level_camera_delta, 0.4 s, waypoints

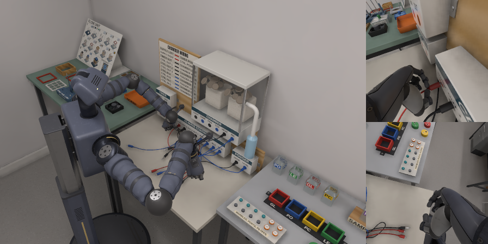R 66 1073 1028, -8 85 51, 42 50 -76, 9, tips 18 30 106, 18 64 108, 7 43 74, -10 40 66, -22 39 60. L -44 1301 1616, 39 91 16, 69 -17 -70, 0, tips 17 -36 106, 22 -54 109, 7 -44 69, -10 -41 62, -21 -40 56. Base. Camera 2133, 1 61 79, 100 -1 0

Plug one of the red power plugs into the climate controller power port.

R501501500500500500501t500501500i501499500m500500500r500500500l500501499 L512498510500500500501t501490495i499511493m500500499r500500500l500500500 B500500500
